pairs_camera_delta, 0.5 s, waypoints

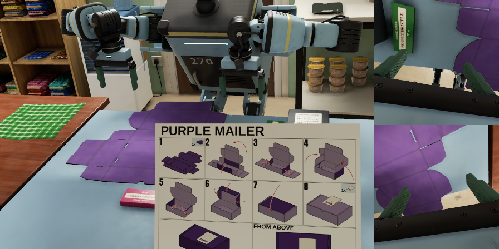R -225 -130 1414, 10 88 47, -93 -9 37, 110. L 174 -95 1363, 10 88 47, -93 -9 37, 110. Base. Camera 695, -10 -88 -47

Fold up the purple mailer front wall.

R: position x=+0 y=+0 z=+0 | L: position x=+0 y=+0 z=+0 | base forward=+46 left=-67 turn_left=+5.3
